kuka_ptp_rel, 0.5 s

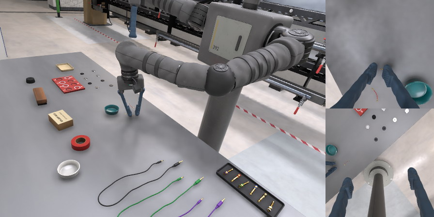R joints 116 69 -90 122 -118 133 -145, 386 -325 284, 0 0 -100, -47 -88 0, 124. L joints 76 1 -85 72 -139 117 -83, 505 -72 20, -13 6 -99, 90 -40 -14, 13. Camera 916 579 524, -56 -64 -52, -80 59 14

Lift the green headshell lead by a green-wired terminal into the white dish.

L: PTP_REL {A1 -0.07, A2 -0.05, A3 -0.12, A4 -0.16, A5 0.09, A6 -0.22, A7 0.03}
